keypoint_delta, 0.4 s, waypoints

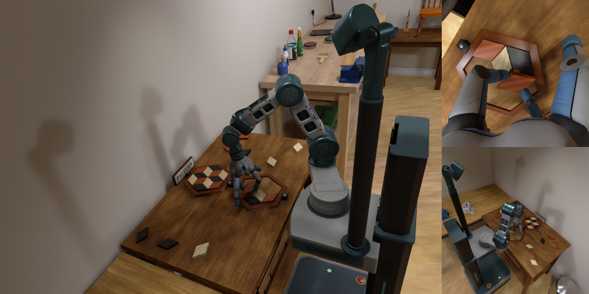R -22 913 1057, 17 98 -9, -86 19 47, 40, tips 0 -30 157, 113 0 146, 0 29 157, -119 0 143. Base. Camera 968, -9 54 84, 99 16 0

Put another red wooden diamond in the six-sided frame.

R503503501490502507515497493t500502499i500500500m500496499r499500500 B500500500
